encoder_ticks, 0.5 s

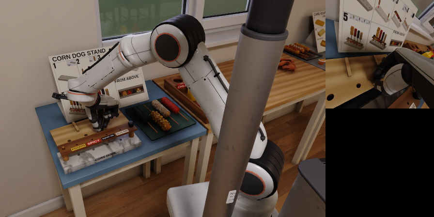R joints -46 35 96 -66 57 92, 589 373 45, 1 0 -100, 89 -45 1, 15, tips 22 50 176, 34 86 178, 9 86 177, -14 57 90, -30 56 81. Torso joints 468. Base. Camera -327 346 749, 80 -21 -56, -23 -97 4
1523,2450,3135,1300,2700,3097,15,22,50,176,34,86,178,9,86,177,-14,57,90,-30,56,81,468,0,0,2048

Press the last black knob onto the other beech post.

1522,2450,3134,1300,2702,3096,0,22,62,172,32,80,176,9,80,175,-14,58,83,-30,57,75,468,0,0,2048
